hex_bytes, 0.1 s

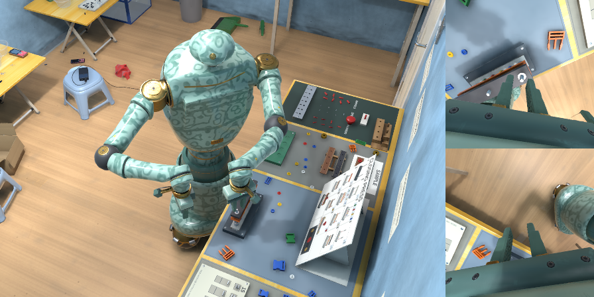R -136 1361 952, 0 100 0, -38 0 92, 27. L 67 1328 955, 0 100 0, -90 0 -43, 23. Base. Camera 1479, 1 73 68, 100 -1 0

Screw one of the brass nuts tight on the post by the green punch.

800800800800800800C117A971E7928008037F2C9A800800800
